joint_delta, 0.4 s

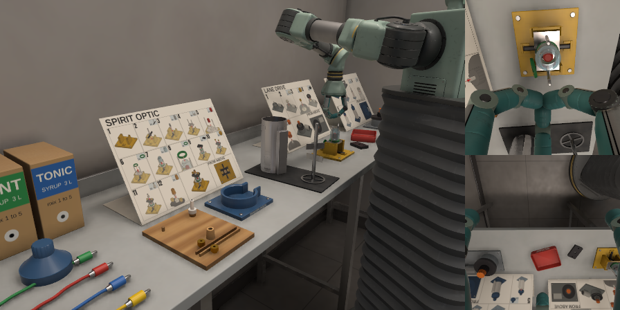R joints -18 128 21 111 -83 91 93, 394 -383 371, 0 0 -100, 0 100 0, 142, tips 0 -82 147, 71 41 147, -71 41 147. L joints 102 23 -115 103 -107 80 -69, 478 89 161, 0 0 -100, -54 -84 0, 0, tips 0 8 134, 7 -3 134, -6 -3 134. Torso joints 479. Base. Camera -671 910 458, 90 -31 -32, -33 -94 -1

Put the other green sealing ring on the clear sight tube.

L511502483505512484307500t500497498i495502497m505503497 B500500500
